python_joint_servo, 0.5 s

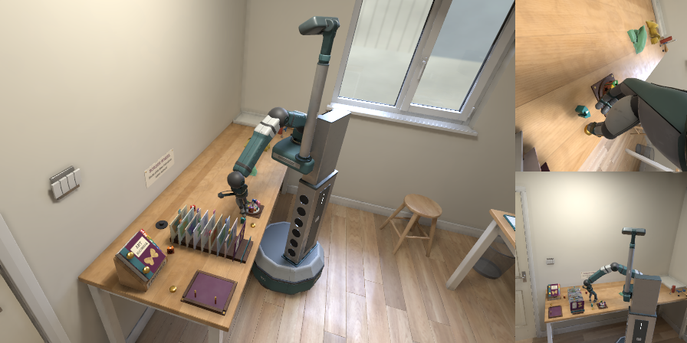R joints -94 62 70 73 140, 12 536 71, -39 4 -92, 57 -77 -28, 30, tips 15 24 125, 21 69 125, 4 70 125. Torso joints 701. Base. Camera -641 1326 967, 51 -67 -53, -76 -65 9
arm.servo_j([-1.642, 1.087, 1.219, 1.279, 2.438])
arm.gripper.move(0.030)
arm.move_thumb(0.015, 0.024, 0.125)
arm.move_index(0.021, 0.069, 0.125)
arm.move_middle(0.004, 0.070, 0.125)
torso.move(0.701)
base.move(0.000, 0.000, 0.000)

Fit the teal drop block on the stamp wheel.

arm.servo_j([-1.642, 1.144, 1.130, 1.367, 2.577])
arm.gripper.move(0.031)
arm.move_thumb(0.015, 0.024, 0.124)
